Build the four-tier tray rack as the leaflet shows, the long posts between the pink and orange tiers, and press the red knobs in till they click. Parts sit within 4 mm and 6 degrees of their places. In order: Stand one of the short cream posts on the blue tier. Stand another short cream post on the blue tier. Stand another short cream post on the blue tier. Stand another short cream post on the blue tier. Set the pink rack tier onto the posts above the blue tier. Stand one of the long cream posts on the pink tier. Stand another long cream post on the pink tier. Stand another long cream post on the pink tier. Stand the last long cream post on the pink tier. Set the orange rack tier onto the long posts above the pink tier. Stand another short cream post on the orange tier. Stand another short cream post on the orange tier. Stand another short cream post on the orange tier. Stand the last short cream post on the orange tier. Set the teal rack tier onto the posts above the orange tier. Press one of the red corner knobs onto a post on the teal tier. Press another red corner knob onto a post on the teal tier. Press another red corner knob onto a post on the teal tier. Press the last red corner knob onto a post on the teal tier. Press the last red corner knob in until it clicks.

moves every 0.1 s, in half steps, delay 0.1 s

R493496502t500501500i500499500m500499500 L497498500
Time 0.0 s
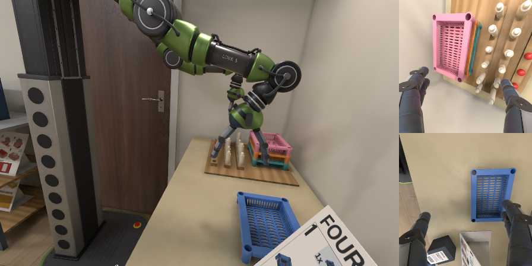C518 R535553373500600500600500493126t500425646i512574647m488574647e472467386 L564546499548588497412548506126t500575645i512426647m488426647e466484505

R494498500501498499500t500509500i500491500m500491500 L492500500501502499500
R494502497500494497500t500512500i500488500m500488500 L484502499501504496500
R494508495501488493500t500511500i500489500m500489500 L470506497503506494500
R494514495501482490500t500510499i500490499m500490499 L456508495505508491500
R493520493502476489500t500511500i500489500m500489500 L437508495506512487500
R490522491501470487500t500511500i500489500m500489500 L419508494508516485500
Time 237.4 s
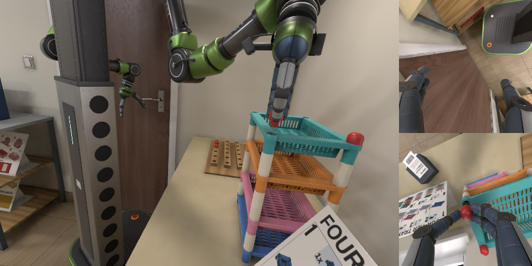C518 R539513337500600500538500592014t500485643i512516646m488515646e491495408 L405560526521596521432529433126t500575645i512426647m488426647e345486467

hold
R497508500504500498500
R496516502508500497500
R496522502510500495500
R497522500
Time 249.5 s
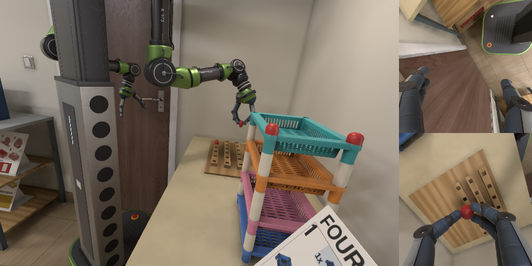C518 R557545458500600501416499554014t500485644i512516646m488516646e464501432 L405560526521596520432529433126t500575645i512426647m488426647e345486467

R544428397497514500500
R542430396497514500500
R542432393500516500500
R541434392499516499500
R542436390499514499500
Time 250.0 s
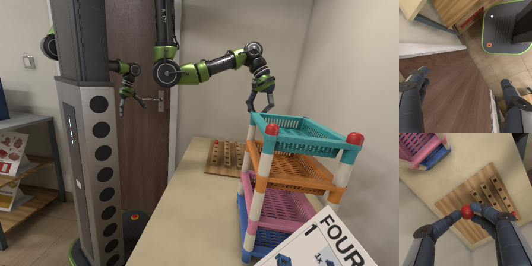C518 R566532437500600501422499562014t500485644i512516646m488516646e470501434 L405560526521596520432529433126t500575645i512426647m488426647e345486467

R541438389497514500500t500519491i500481492m500482492
R539440387499514501500t500521490i500479491m500481492
R541444386499514501500
R541448386499514499500t500516493i500483493m500485494
R540450383499514499500t500514495i500485494m500486495
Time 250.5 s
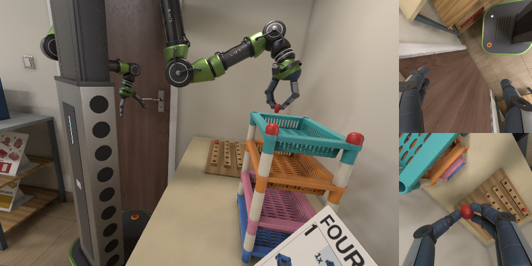C518 R575519413500600501429499570014t500485644i512516646m488516646e483500432 L405560526521596520432529433126t500575645i512426647m488426647e345486467

R539454382499514499500
R535464389499514499500
R529480405499512499500
R520496432t500518492i500484493m500485494
R511506461t500516494i500486495m500487495
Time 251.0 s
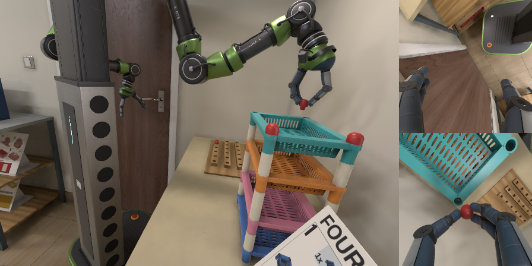C518 R583512390500600501436499577015t500484645i512516646m488515646e498496425 L405560526521596520432529433126t500575645i512426647m488426647e345486467

R502510486499502501500
hold
hold
R497500500499500499500
hold
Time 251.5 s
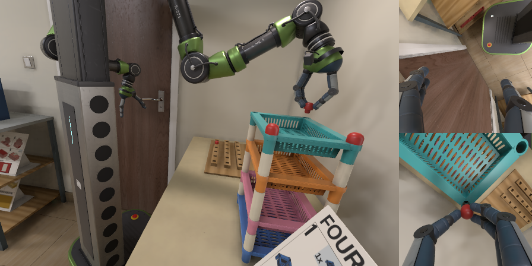C518 R584513386499600500437499578015t500484645i512516646m488516646e499495423 L405560526521596520432529433126t500575645i512426647m488426647e345486467

R497498500
hold
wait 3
R497498503
hold
R496498502
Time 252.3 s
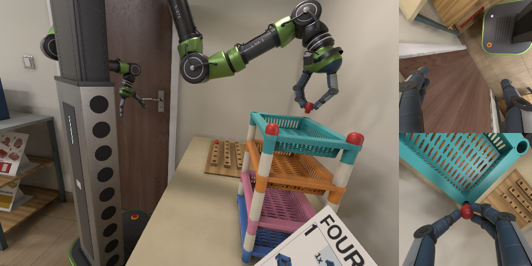C518 R584513386500600500437500578015t500484645i512516646m488516646e499495423 L405560526521596521432529433126t500575645i512426647m488426647e345486467

hold
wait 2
R497502500503500503500
R499506499506500503500
R499508499507500504500
R499510499506500503500
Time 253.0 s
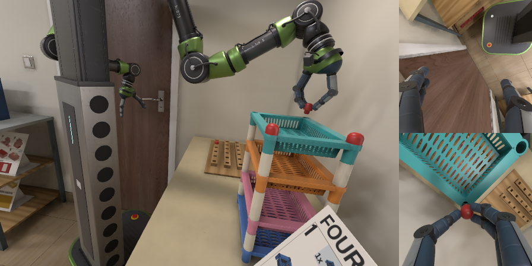C518 R584514386498600502437497578015t500484645i512516646m488516646e500495423 L405560526521596520432529433126t500575645i512426647m488426647e345486467

R500512500504500504500
R499514499
R497518500
R497520500
R496522502
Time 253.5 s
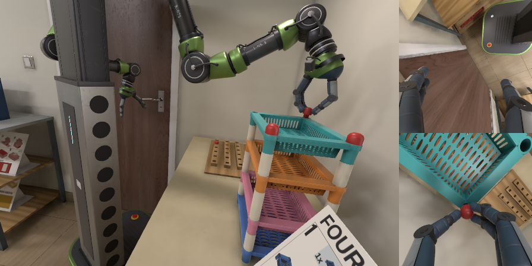C518 R584518386496600504437494577015t500484645i512516646m488516646e500495422 L405560526521596521432529433126t500575645i512426647m488426647e345486467

R499518501
R499512501
Rt500516493i500484494m500486494
Rt500518491i500482492m500483493
Rt500520490i500480491m500481492
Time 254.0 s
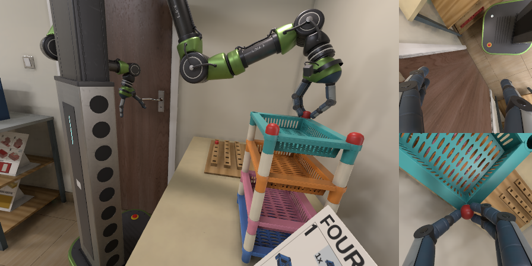C518 R584520386497600504437495577014t500485644i512517647m488516646e499495423 L405560526521596520432529433126t500575645i512426647m488426647e345486467

Rt500521490i500479491m500480491
hold
R497500500501500501500
R497494500
R497490500
Rt500518492i500481492m500482492
